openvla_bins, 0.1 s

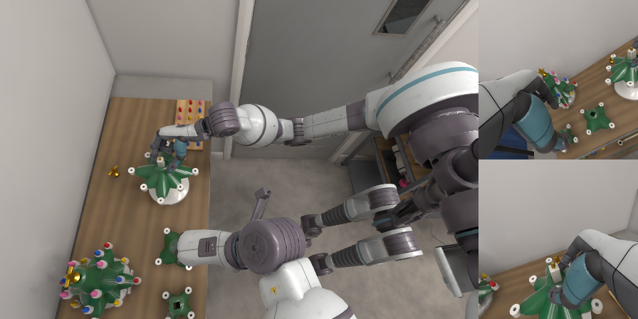R -244 11 859, -44 81 40, -84 -53 15, 21, tips 21 29 153, 22 85 155, 9 56 78. L -86 215 624, -10 46 88, 99 2 11, 35, tips 22 -20 153, 22 -96 154, 8 -55 93. Base. Camera 995, 10 -45 -88

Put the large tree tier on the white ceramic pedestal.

127 134 141 128 128 128 13 128 128 128 128 128 128 128 128 128 128 128 128 128 128 128 76 128 128 128 128 128 128 128 128 128 128 128 128
